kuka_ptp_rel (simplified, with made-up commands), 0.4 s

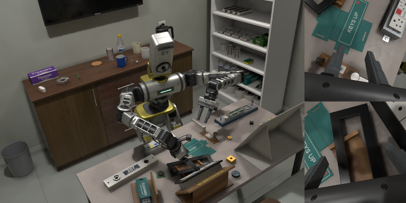R joints 104 27 -111 58 139 -65 120, 601 -107 64, 10 57 -82, 98 -17 0, 106. L joints 99 51 -79 117 -78 66 2, 420 76 129, 24 -55 -80, -92 -40 0, 39. Torso joints 238. Base. Camera 1563 -636 1084, -80 30 -52, 39 91 -9

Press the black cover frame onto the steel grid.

R: PTP_REL {A1 -1.28, A2 0.19, A3 0.14, A4 0.33, A5 -0.54, A6 1.06, A7 -0.40}
